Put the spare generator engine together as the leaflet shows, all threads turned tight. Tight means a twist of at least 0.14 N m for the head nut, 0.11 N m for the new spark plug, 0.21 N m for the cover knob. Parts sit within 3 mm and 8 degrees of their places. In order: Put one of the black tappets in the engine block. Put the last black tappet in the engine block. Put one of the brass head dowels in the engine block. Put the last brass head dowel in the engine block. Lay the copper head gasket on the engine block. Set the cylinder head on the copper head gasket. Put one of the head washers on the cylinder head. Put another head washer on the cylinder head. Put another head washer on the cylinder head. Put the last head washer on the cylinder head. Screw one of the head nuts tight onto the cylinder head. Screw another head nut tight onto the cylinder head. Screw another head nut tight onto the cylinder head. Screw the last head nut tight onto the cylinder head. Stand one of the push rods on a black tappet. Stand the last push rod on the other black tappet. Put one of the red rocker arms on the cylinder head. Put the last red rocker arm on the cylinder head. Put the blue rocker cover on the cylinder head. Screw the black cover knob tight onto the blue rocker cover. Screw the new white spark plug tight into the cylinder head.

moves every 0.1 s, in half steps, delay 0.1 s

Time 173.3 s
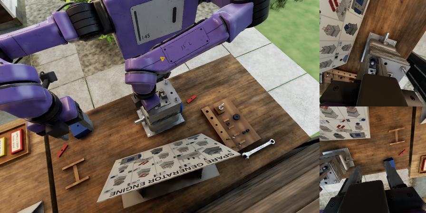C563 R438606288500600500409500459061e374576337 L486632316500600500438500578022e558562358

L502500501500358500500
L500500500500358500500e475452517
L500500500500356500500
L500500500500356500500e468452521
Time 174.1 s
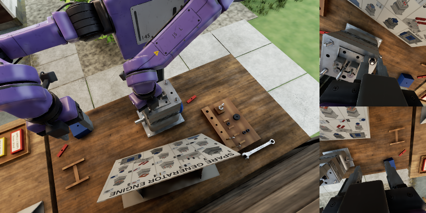C563 R438606288500600500409500459061e374576337 L486632316501600500428500430022e547545364

L500500500499448502500
L500500500
hold
hold
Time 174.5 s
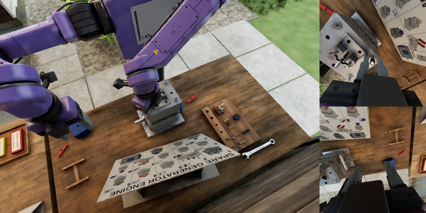C563 R438606288500600500409500459061e374576337 L486632316500600500455500411022e545542366

L500500500500500500478
hold
hold
hold
L500500500500508500500
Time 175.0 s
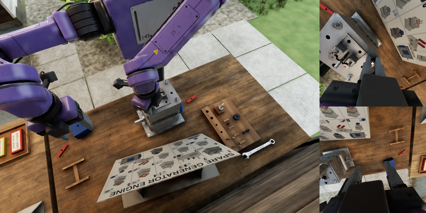C563 R438606288500600500409500459061e374576337 L486632316500600500455500411012e545542366

L500500500500548500500
L500500500500592500500e532532481
L500500500500626500500
L500500500500638500500e543552474
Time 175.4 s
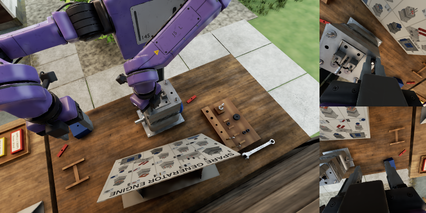C563 R438606288500600500409500459061e374577337 L486632316500600500429500429012e547544365

L500500500500642500500
L500500500500644500500e536558476
L500500500500644500500
L500500500502644501500e528560480
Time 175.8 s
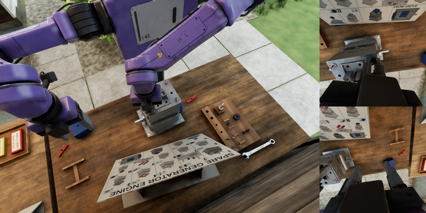C563 R438606288500600500409500459061e374577337 L486632316500600499400500505012e553552361

L500500500503642499500
L500500500501642498500e520562484
L500500500500642500500
L500500500500642500500e517560489
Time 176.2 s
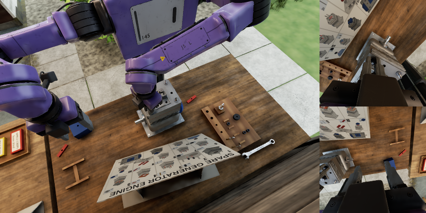C563 R438606288500600500409500459061e374576337 L486632316500600500437500577012e558562358

L500500500500644500500
L500500500500644500500e509558492
L500500500500644500500
L500500500500642500500e502560494
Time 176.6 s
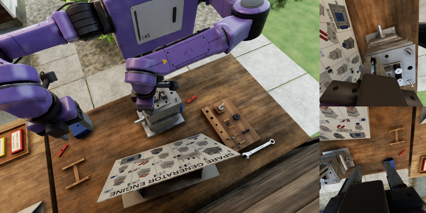C563 R438606288500600500409500459061e374576337 L486632316500600500515500599012e560571356

L500500500500642500500
L500500500500642500500e497556497
L500500500500644500500
L500500500500644500500e492554499
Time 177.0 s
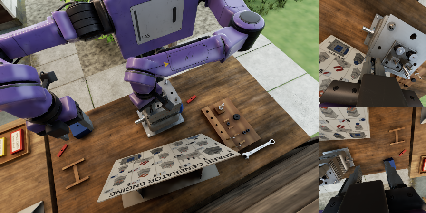C563 R438606288500600500409500459061e374576337 L486632316500600500583500555012e560581355

L500500500500644500500e489554501
L500500500500642500500
L500500500500644500500e487556506
L500500500500644500500
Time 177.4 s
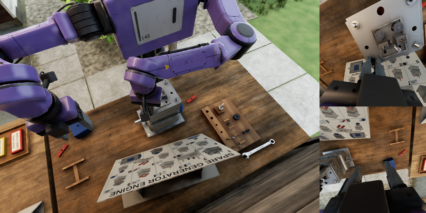C563 R438606288500600500409500459061e374577336 L486632316500600500597500475012e559590356

L500500500500644500500e481552506
L500500500500642500500e486532504
L500500500500642500500
L500500500500642500500
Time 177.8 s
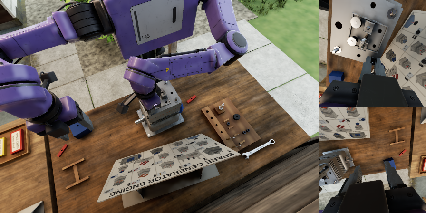C563 R438606288500600500409500459061e374577337 L486632316500600500546500411012e557598357

L500500500500644500500e478542509
L500500500500636500500e465562516
L501500498500598500500
Le475536511
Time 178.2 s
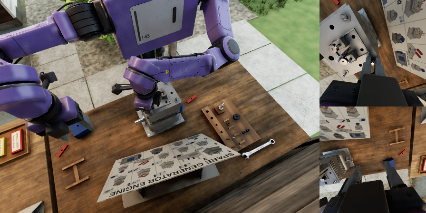C563 R438606288500600500409500459061e374576337 L486632316500600500467500406012e554604358

hold
hold
hold
hold
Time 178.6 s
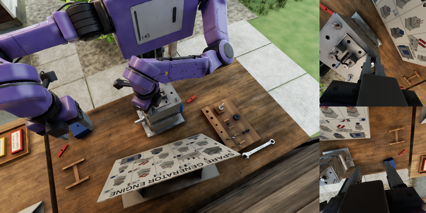C563 R438606288500600500409500459061e374577337 L486632316500600500454500411012e551609359

L501500498500500500510
hold
hold
hold
L499498504500474500500
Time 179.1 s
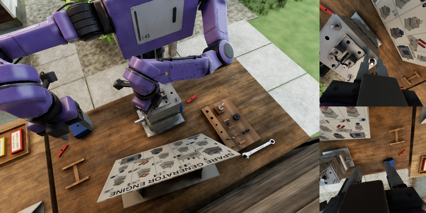C563 R438606288500600500409500459061e374577337 L486632316500600500454500411022e551609359

L499498504500430500500e525460488
L501498503500388500500
L503500499500366500500e532442486
L503500499499358502500
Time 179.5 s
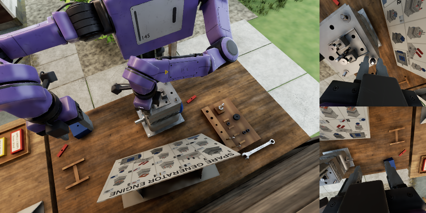C563 R438606288500600500409500459061e374577337 L486632316500600500484500401022e554604358

L500500500500358500500e520452492
L500500500500356500500e517454493
L499500502500358500500
L500498500500356500500e516454497
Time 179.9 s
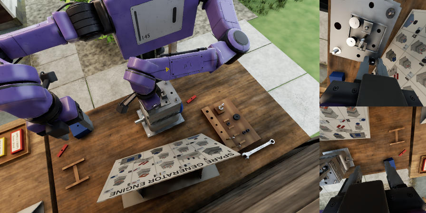C563 R438606288500600500409500459061e374577337 L486632316500600500562500421022e558595356

L500498500500356500500
L500498500500356500500e511450499
L500500500500358500500
Re499496502 L500500500500358500500e506450500
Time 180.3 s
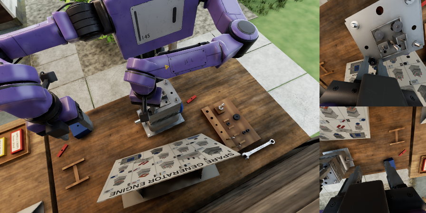C563 R438606288500600500409500459061e374576337 L486632316500600500600500494022e560586355

L500500500500358500500
L502500501500356500500e501450503
L502498501500356500500
L502500501500356500500e496450505
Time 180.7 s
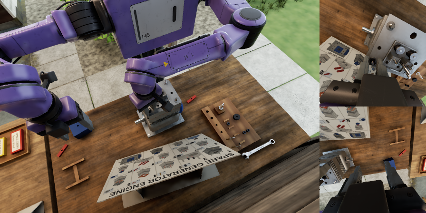C563 R438606288500600500409500459061e374576337 L486632316500600500572500570022e560577355

L500498500500358500500
L500500500500358500500e489450507
L500500500500358500500
L500500500500356500500e489456509
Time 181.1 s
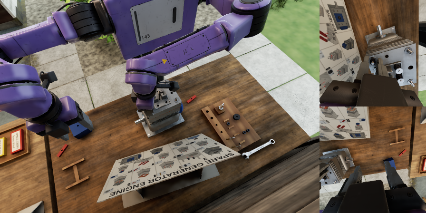C563 R438606288500600500409500459061e374576337 L486632316500600500496500600022e559568357

L500498500500356500500e487460508
L500498500500356500500
L500498500500358500500e481454512
L502500501500358500500
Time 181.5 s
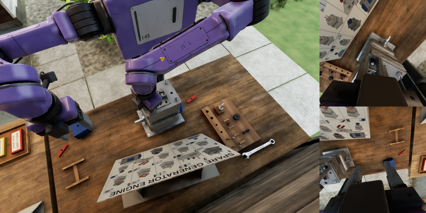C563 R438606288500600500409500459061e374576337 L486632316500600500423500564022e557560358

L501500503500358500500e473448518
L502500501500356500500
L500500500500356500500e465450522
L500498500500356500500
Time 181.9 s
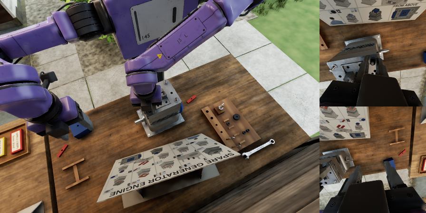C563 R438606288500600500409500459061e374576337 L486632316500600500401500486022e552551361

L500498500500358500500e463460521
L500498500498382499500e475472517
L500500500498428499500
L502500501500468500500
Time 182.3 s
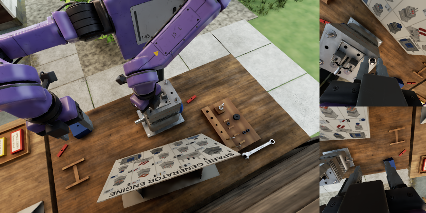C563 R438606288500600500409500459061e374576337 L486632316500600500443500418022e546544365

hold
hold
hold
L500500500499502502478
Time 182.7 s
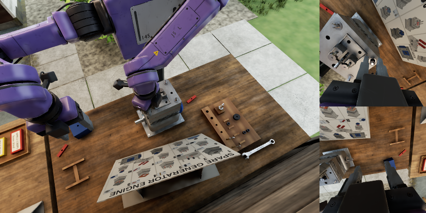C563 R438606288500600500409500459061e374576337 L486632316500600500455500411022e545543365

hold
hold
hold
L500500500500508500500
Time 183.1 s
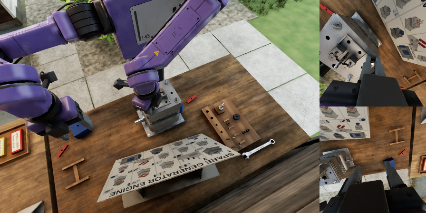C563 R438606288500600500409500459061e374576337 L486632316500600500454500411012e546544365

L500500500500546500500
L500500500500592500500e527528484
L500500500500626500500
L500500500500638500500e539548478
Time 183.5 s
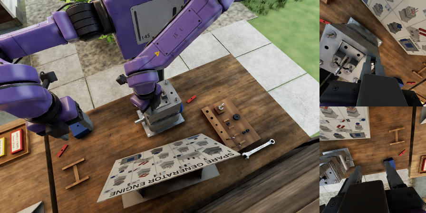C563 R438606288500600500409500459061e374576337 L486632316500600500429500430012e547545364

L500500500500642500500
L500500500500642500500e537556479
L500500500500644500500
L500500500500642500500e529558483
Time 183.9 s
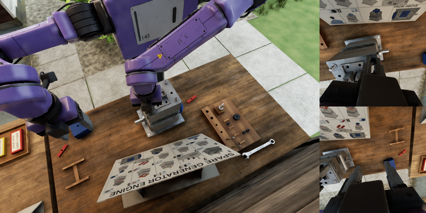C563 R438606288500600500409500459061e374577337 L486632316500600500400501505012e553553360

L500500500500642500500
L500500500500642500500e522560486
L502500501500644500500
L502500501500644500500e517562489
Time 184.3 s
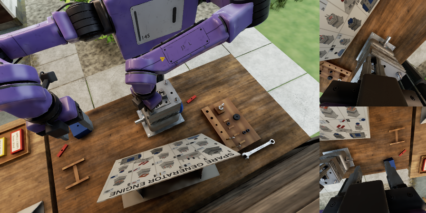C563 R438606288500600500409500459061e374577337 L486632316500600499436501577012e558562358

L502500501500644500500
L502500501500642500500e509558492
L502500501500642500500
L503500499500642500500e500558494
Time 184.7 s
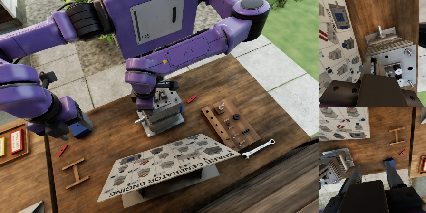C563 R438606288500600500409500459061e374576337 L486632316500600500515500599012e560572356

L503500499500644500500
L501500498500644500500e498560499
L501500498500644500500
L501500498500642500500e493558502
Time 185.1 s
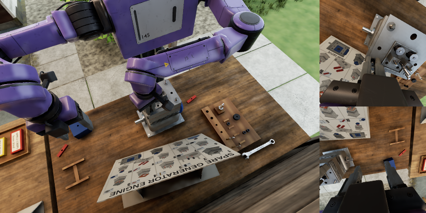C563 R438606289500600500409500459061e374576337 L486633316500600500584500555012e561581355

L501500498500642500500
L501500498500642500500e487552502
L501500498500644500500e484550503
L501500498500644500500
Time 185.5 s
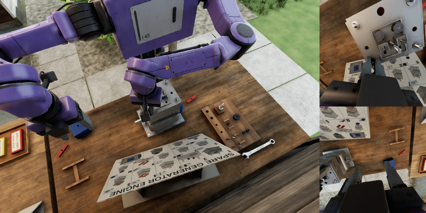C563 R438606288500600500409500459061e374576337 L486633316500600500597500475012e559590356

L501500498500644500500
L501500498500644500500
L499500497500644500500
L499500497500644500500
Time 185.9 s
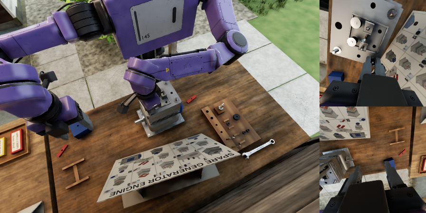C563 R438606288500600500409500459061e374577337 L486633316500600500546500411012e557597357

L498500499500642500500e477546511
L498500499500634500500e466562518
L499500497499598502500
hold
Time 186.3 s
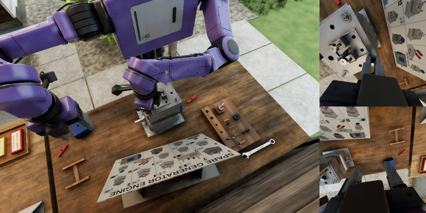C563 R438606288500600500409500459061e374576337 L486633316501600500469500405012e554604358

L500500500499522502500
hold
hold
hold
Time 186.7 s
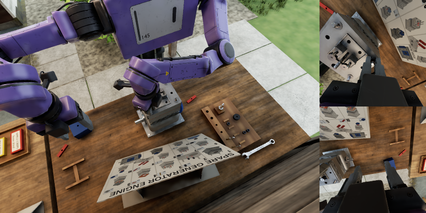C563 R438606288500600500409500459061e374576337 L486633316500600500456500410012e552608359

L498500499498504499510
hold
L498500499500502500500
hold
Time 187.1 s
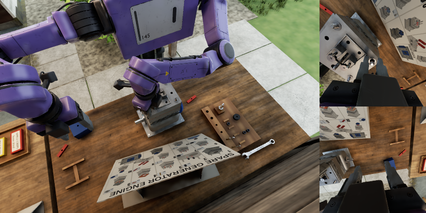C563 R438606288500600500409500459061e374576337 L486633316500600499455500411022e551608359

L499492502
L499480502
L510470497500490500500e510474491
L529468489500472500500e524470491
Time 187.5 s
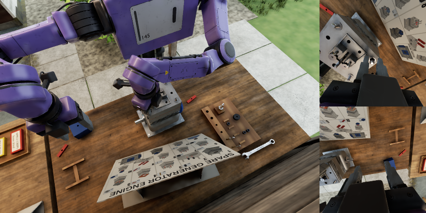C563 R438606288500600500409500459061e374576337 L486631316500600500454500411022e552607359

L558472478500448500500e546468495
L589482467500424500500e570468501
L612496464500408500500e583476510
L624510464500398500500e591484518
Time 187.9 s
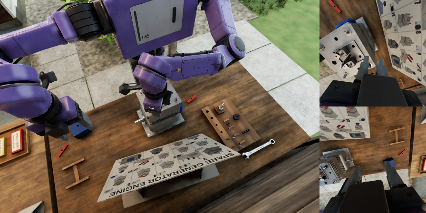C563 R438606288500600500409500459061e374576337 L496627312500600500484500401022e558602358

L628520472500396500500e592494527
L627530480500396500500e593500536
L627538488500396500504e588506541
L627546495500396500500e583514547
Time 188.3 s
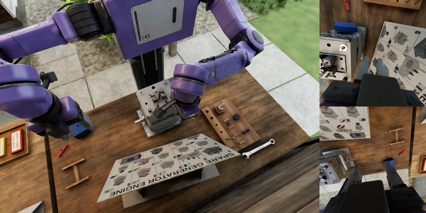C563 R438606288500600500409500459061e374577337 L518630307500600500544500410024e574600362

L625554500500396500500
L621560505500396500500
L617564510500396500500e568518559
L612570517500396500500e563522564
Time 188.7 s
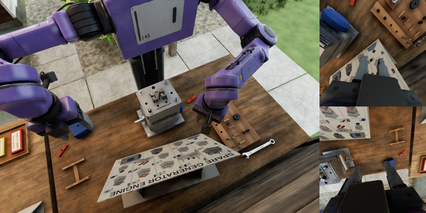C563 R438606288500600500409500459061e374577337 L539639307500600500588500452026e588603370

L609574522500396500500e556526566
L607578526501396498500e551524566
L602580531500398500500e547522567
L598584534500398500500e542524569
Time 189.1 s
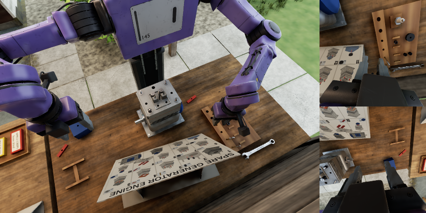C563 R438606288500600500409500459061e374576337 L557652310500600500599500511026e598607381

L591586537500400500500e534524567
L584586539500402500500e527522562
L569578534500414500500e522518554
L550564528500432500500e512516538
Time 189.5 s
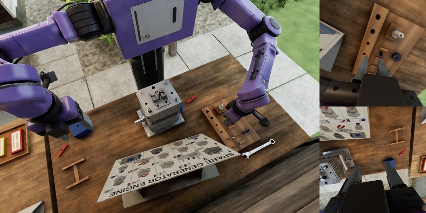C563 R438606288500600500409500459061e374576337 L573667316500600500576500565026e604611393

L528544516501456498500
L514524509501478498500
hold
hold
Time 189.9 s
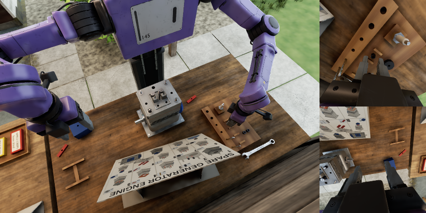C563 R438606288500600500409500459061e374576337 L578674319500600500557500582026e606613398

hold
L500512500500500500500
L498524499
L497534501
L497532501
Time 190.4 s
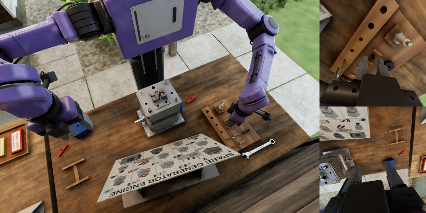C563 R438606288500600500409500459061e374576337 L578676319500600500557500582026e606613398

L499522502
hold
L500504500
hold
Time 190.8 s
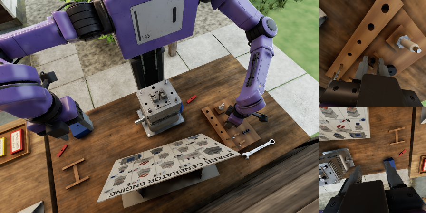C563 R438606288500600500409500459061e374576337 L577680319500600500557500582026e605615398

L500500500500500500494
hold
L500500500500500500494
hold
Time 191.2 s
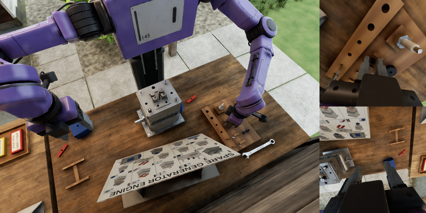C563 R438606288500600500409500459061e374576337 L577680319500600500557500582020e605615398

L500500500500500500495
hold
hold
hold
L500488500500500500496
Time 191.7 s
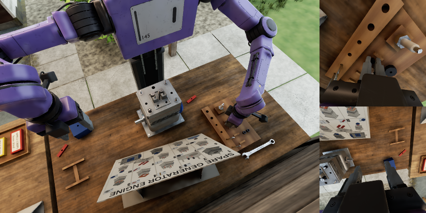C563 R438606288500600500409500459061e374576337 L577680319500600500557500582012e605615398

L499476502500494500500e503496503
L490452505500470500500e509486503
L478430509500440500500e513476500
L461408514500410500500e517460493
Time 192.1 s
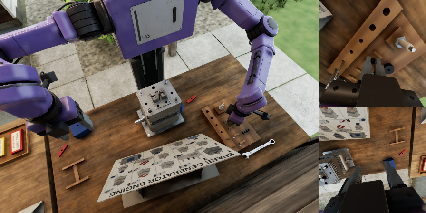C563 R438606288500600500409500459061e374576337 L577675320500600500550500587012e606614398

L449394519500392500500e518450489
L439390524500382500500e518442485
L434390526501378503500e515434480
L429392529501378503500e511428474
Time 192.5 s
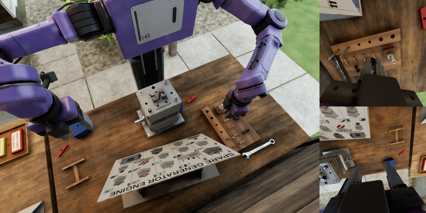C563 R438606288500600500409500459061e374576337 L568658323501600499490501600012e609606397

L426394530501378503500e506422470
L422398530502378501500e501416466
L419402532502376501500e495412465
L412408533502376501500e488404460
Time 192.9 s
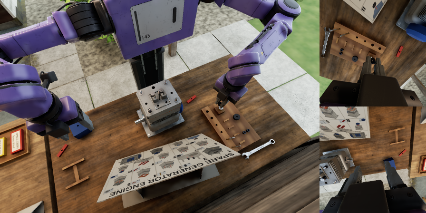C563 R438606288500600500409500459061e374576337 L556640328500600499428501569012e610594393

L407412536501376503500e479400461
L402418538501376503500e471398461
L400424540501376503500e462396462
L395434542502378501500e452396460
